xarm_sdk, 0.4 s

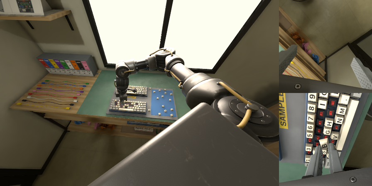R 532 -149 864, 4 14 -99, -96 27 0, 13. L 432 450 1195, 0 0 -100, 0 100 0, 110. Head -33 50. Camera 115 -41 1456, 54 -35 -77, -54 -84 0
right.set_servo_cartesian([532.3, -149.4, 863.6, -179.8, 8.7, -105.6])
right.set_gripper_position(100)
left.set_servo_cartesian([431.7, 450.2, 1194.8, -179.9, 0.0, -180.0])
left.set_gripper_position(850)
head.move(-32.6, 50.1)

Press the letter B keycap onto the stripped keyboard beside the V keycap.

right.set_servo_cartesian([501.5, -154.1, 851.1, -180.1, 8.4, -127.6])
right.set_gripper_position(26)
left.set_servo_cartesian([431.8, 450.1, 1194.9, -180.0, 0.0, -179.9])
